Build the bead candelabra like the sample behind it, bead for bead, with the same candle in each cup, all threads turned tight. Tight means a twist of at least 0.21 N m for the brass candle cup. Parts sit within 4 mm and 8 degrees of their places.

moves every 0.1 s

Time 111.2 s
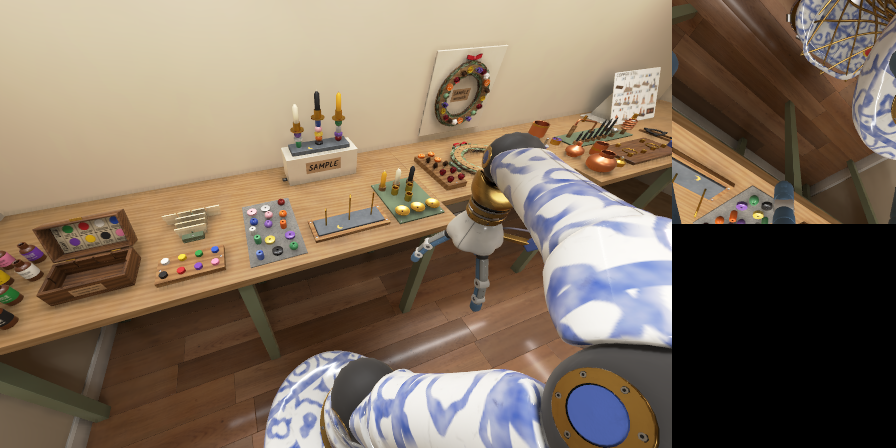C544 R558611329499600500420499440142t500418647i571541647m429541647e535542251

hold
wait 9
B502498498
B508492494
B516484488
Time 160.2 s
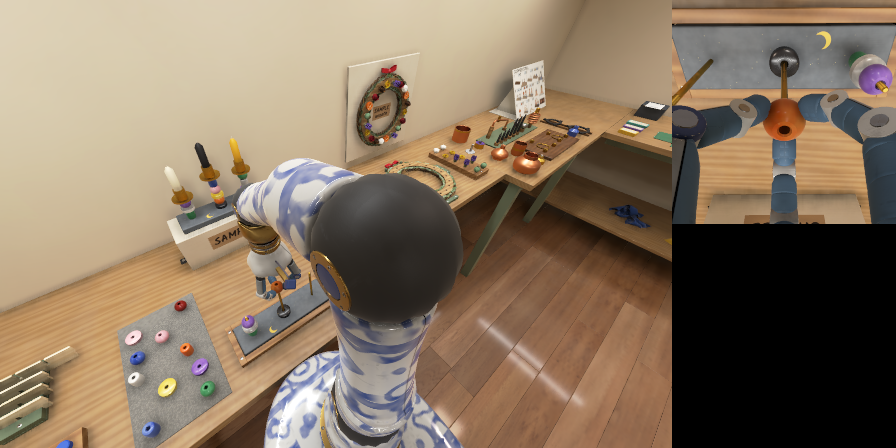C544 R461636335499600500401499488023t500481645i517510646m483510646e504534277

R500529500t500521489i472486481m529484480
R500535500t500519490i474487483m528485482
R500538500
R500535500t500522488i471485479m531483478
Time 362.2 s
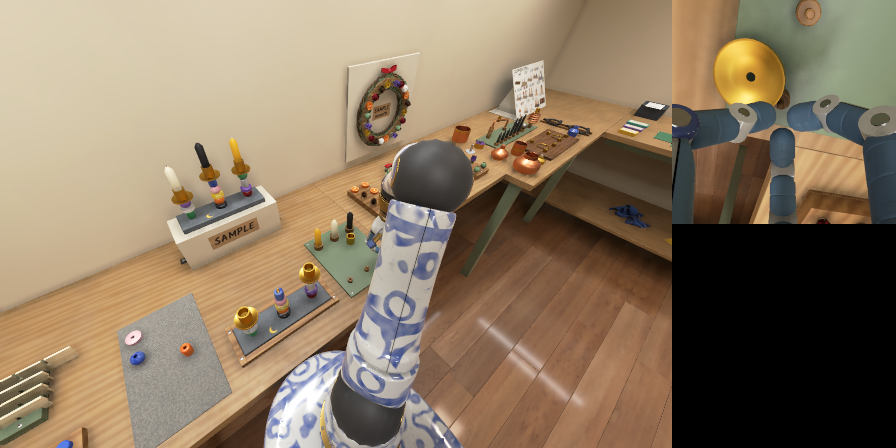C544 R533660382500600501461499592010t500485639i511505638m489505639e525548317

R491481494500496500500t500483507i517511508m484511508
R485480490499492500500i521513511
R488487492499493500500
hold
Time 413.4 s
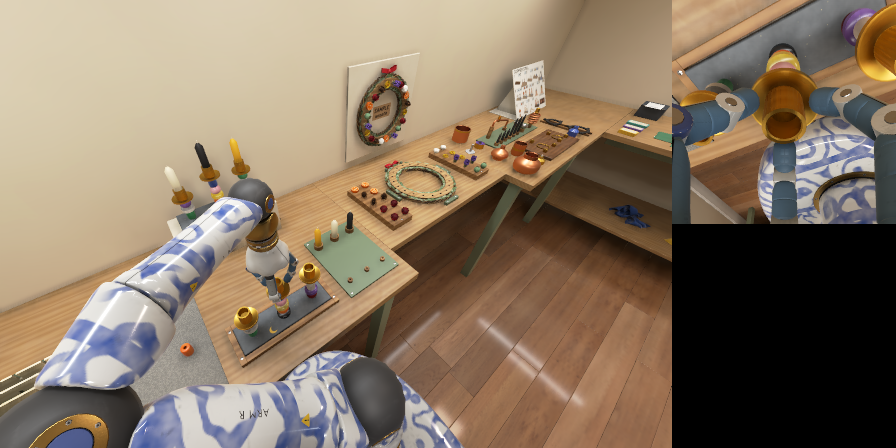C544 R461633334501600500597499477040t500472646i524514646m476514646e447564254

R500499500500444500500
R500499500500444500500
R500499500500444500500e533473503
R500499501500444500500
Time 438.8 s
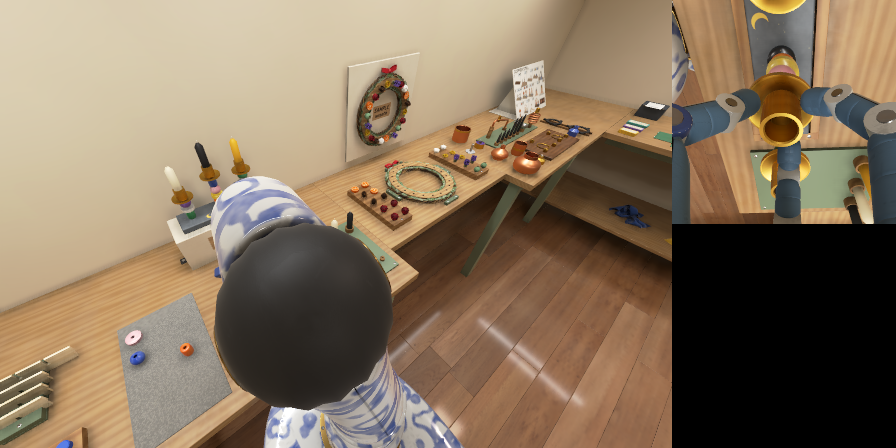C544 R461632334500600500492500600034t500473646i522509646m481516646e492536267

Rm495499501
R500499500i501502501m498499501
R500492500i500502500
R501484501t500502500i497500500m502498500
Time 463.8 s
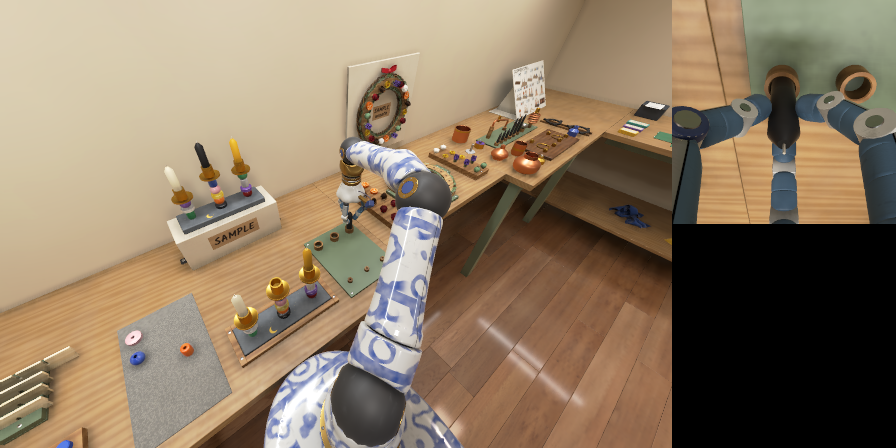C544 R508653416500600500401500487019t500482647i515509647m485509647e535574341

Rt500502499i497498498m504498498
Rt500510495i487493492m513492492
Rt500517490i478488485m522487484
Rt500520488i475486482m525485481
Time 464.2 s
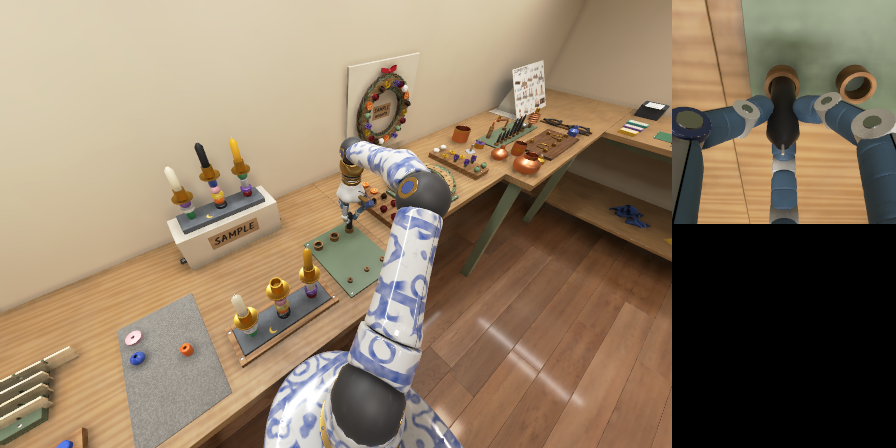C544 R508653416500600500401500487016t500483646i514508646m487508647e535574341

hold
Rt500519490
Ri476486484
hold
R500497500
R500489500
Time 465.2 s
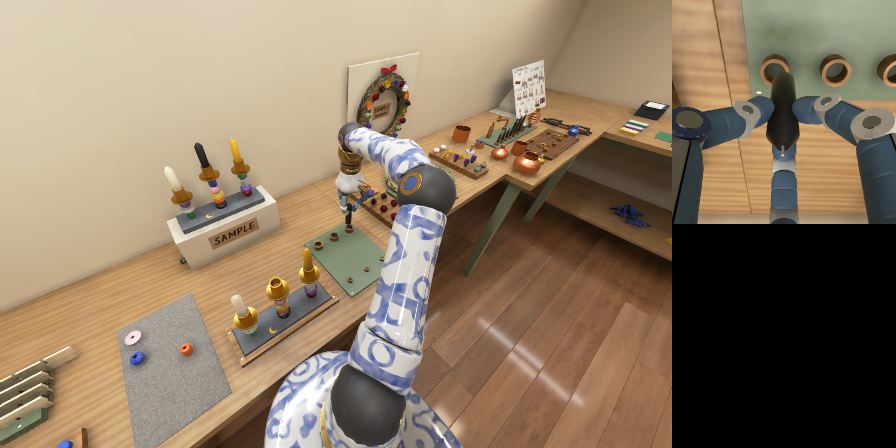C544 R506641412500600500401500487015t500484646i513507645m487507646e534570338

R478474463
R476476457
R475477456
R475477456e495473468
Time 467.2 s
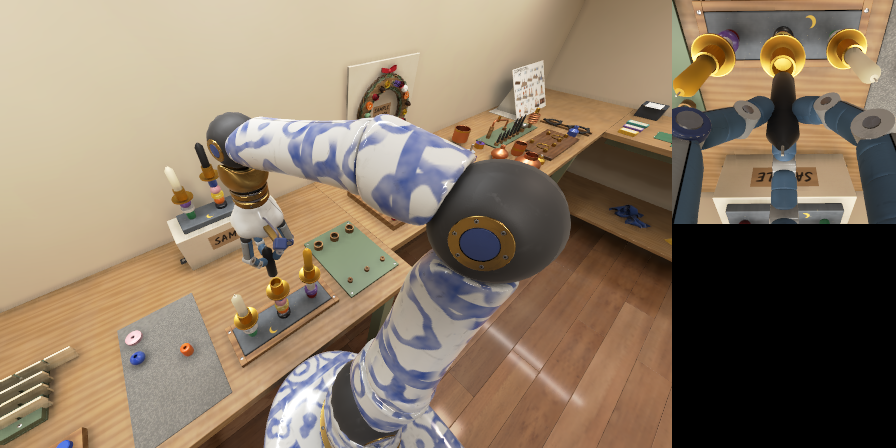C544 R461606334499600500401500488015t500484646i513507645m487507646e526537286

hold
R500505500
R500512500t500519489i477486484m524484482
R500516501
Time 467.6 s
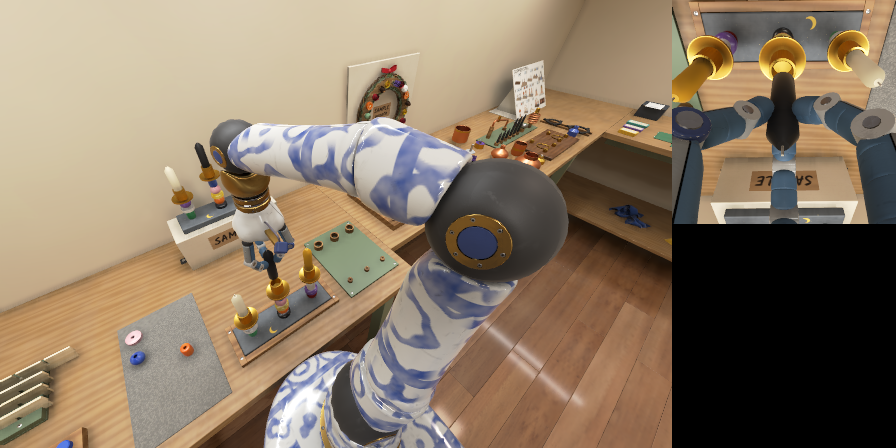C544 R461610334499600500401499488015t500484646i513507645m487507646e526537286

R501516500
R501513500
R500510500
R500509500
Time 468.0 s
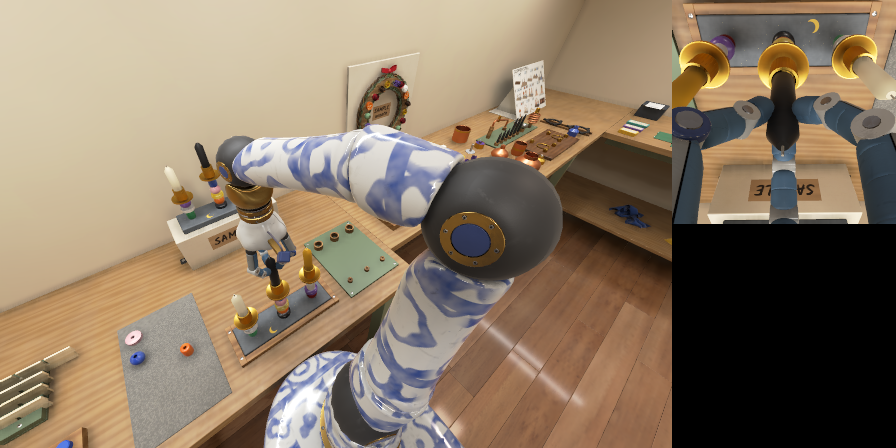C544 R461615334499600500401499488015t500484645i513507645m487507646e525537287

R500509500e495499497
R500509500
R500508500
R500505500
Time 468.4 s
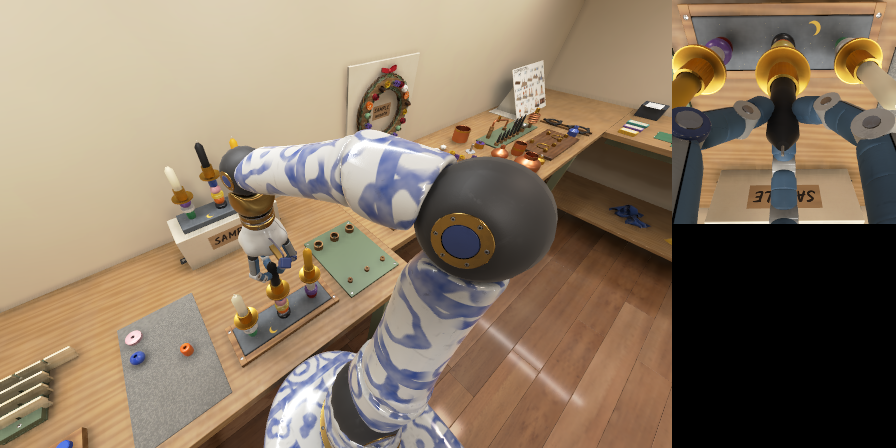C544 R461619334499600500401499488015t500484645i513507645m487507646e524536286

hold
R500500500
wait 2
Rt500514493i483490490m517488489
Rt500504498i495497497m505496497
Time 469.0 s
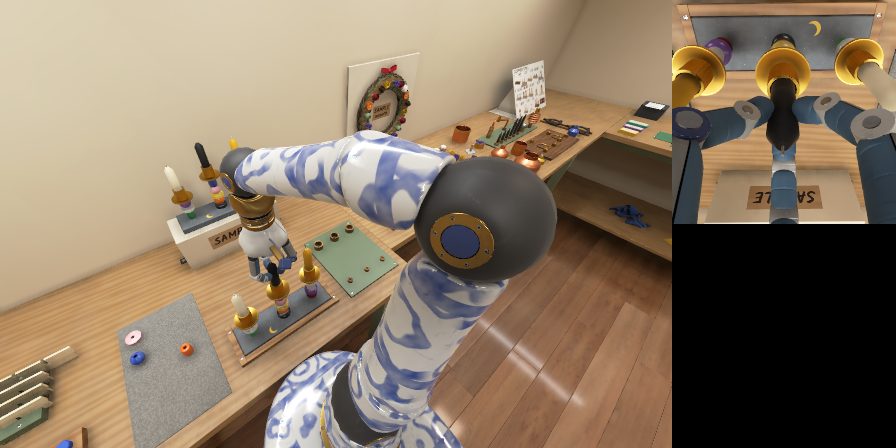C544 R461619334499600500401499488015t500484646i513507645m487507646e524536286

Rt500499500i501500500m499500500
Rt500499500i501501500m499501500
Rt500499500i501501500m499501500
Rt500498500i502501500m499501500
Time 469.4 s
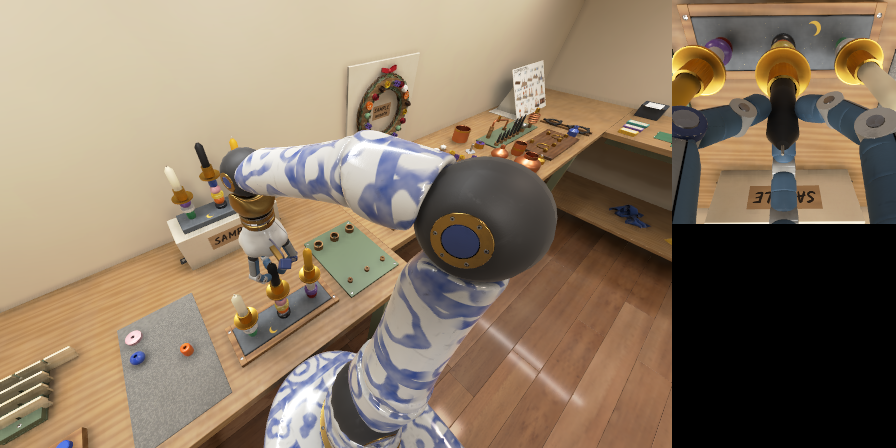C544 R461619334499600500401499488020t500481646i515509646m485509647e524536286

Rt500498499m498501499
hold
Rt500499500i502501500m497502500
Rt500499501i502502500
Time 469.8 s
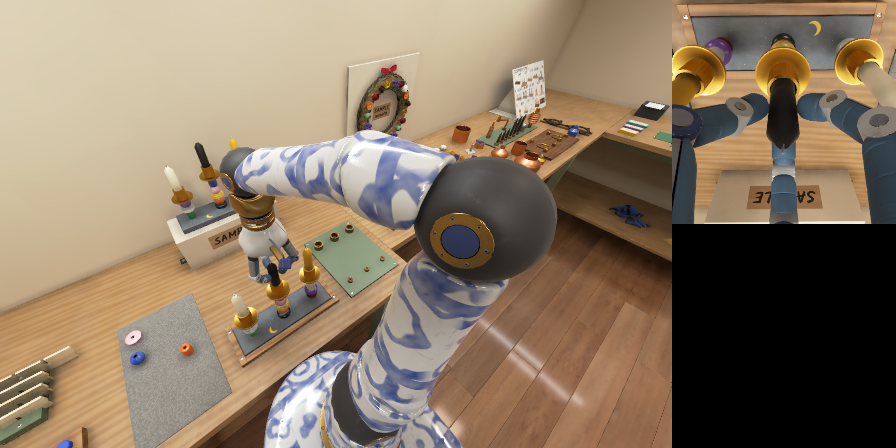C544 R461619334499600500401499488024t500479645i517510646m483510646e524536286

R500498500t500499501
R500491500t500499501i502501501m498501501
R501482501
R503469502500502500500
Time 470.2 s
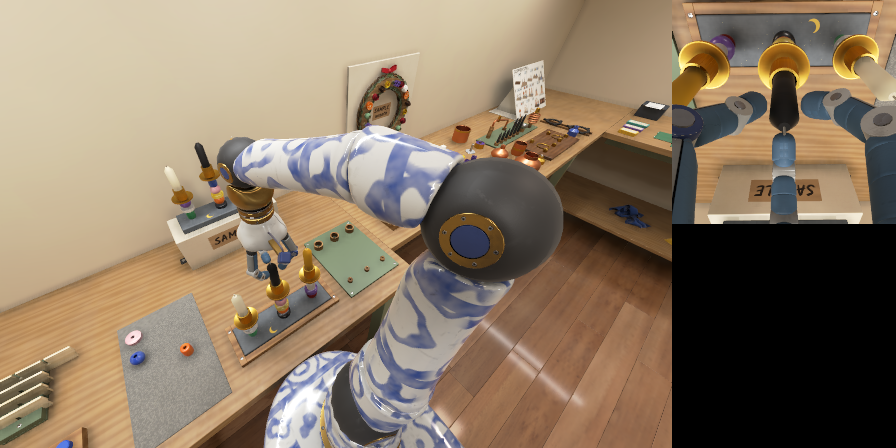C544 R461614335499600500401499489028t500478647i519511647m481511647e525537286

R507462505500504500500e508501499
R521475516500506499500e508501498
R534491526500507499500e510502499
R541499532500508500500e510503499
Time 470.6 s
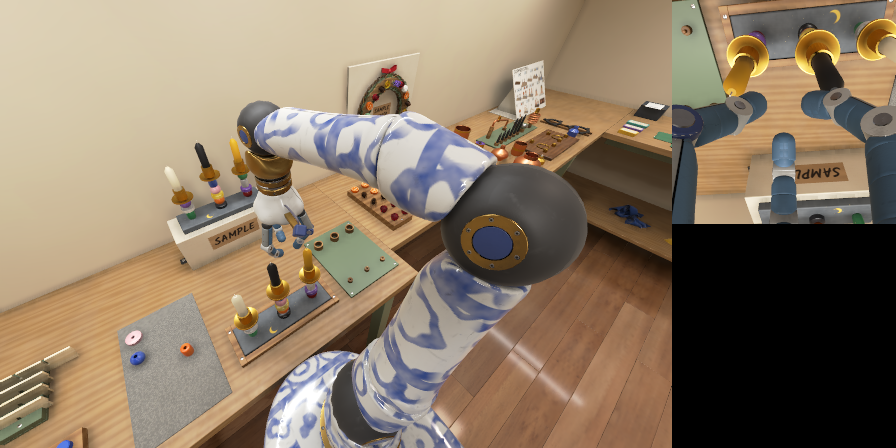C544 R472605342499600500400499498029t500478647i520511647m481511647e530538286

R542501532500509500500e507502500
R542501532500508499500e504502502
R543501533500508499500e502501503
R542501532500508499500e500501505
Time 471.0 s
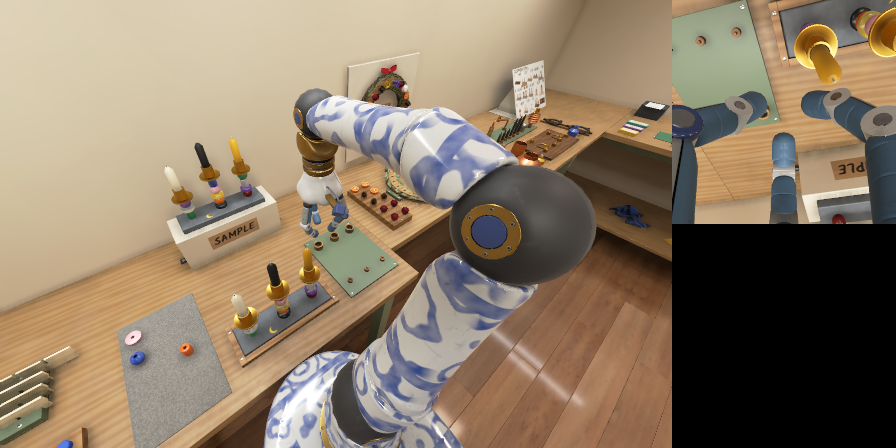C544 R488605355499600500400499509029t500478647i520511647m481511647e532539287

R541501532501508499500e500501508
R542501533501509499500
R542501533501509499500
R540501532501508499500
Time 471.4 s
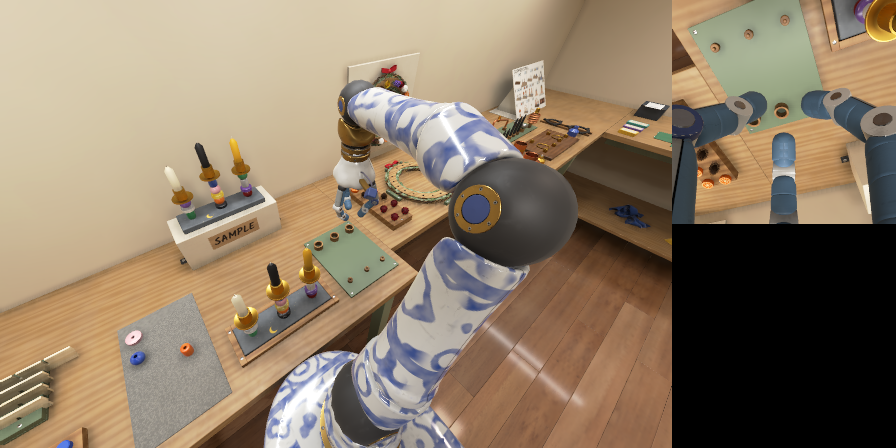C544 R508606370499600500403499523029t500478647i520511647m481511647e534540292

R537500529501508499500
R528500522501507500500
R517501513501505500500
R507500506
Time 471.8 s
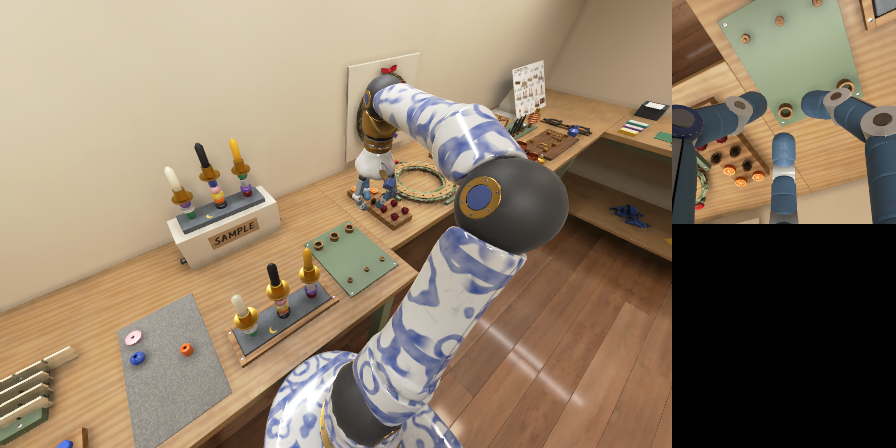C544 R518606378499600500405499531029t500478647i520511647m481511647e539544299

hold
R500500500500500499500
hold
hold
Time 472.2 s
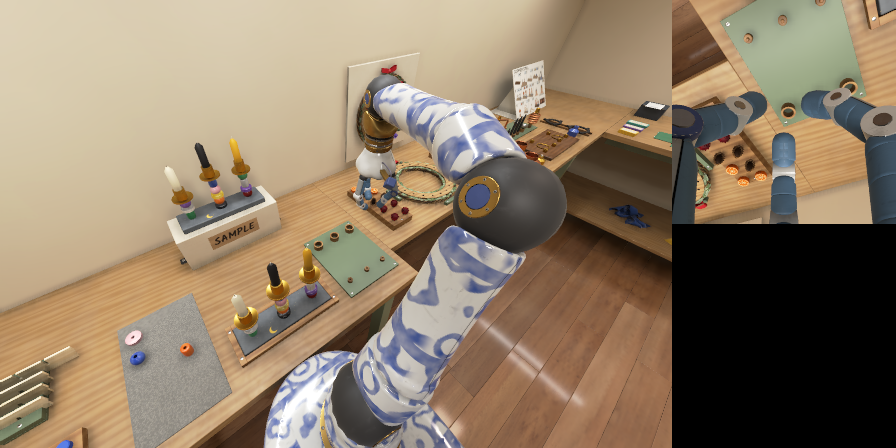C544 R519606378500600500405500531029t500478647i520511647m481511647e539544299

hold
hold
hold
hold
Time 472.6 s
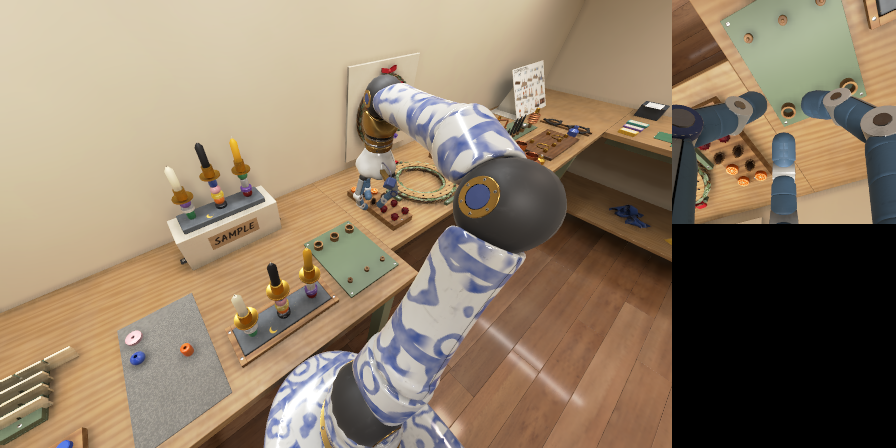C544 R519606378500600500405500531029t500478647i520511647m481511647e539544299

hold
hold
hold
hold
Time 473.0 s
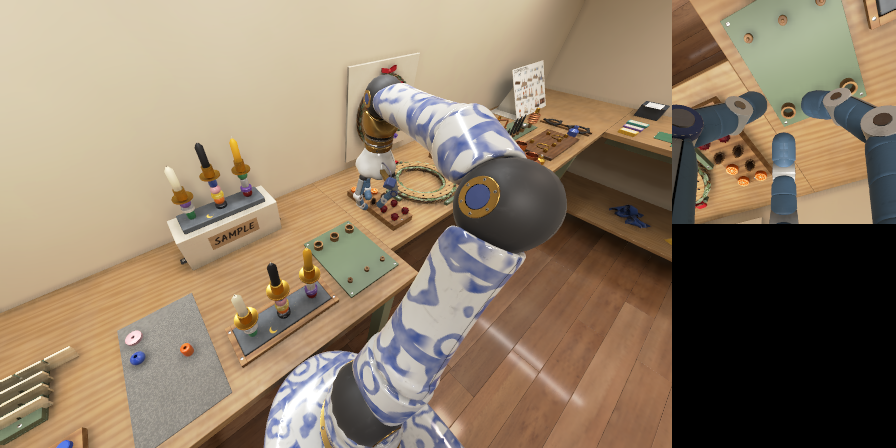C544 R519606378500600500405500531029t500478647i520511647m481511647e539544299

done
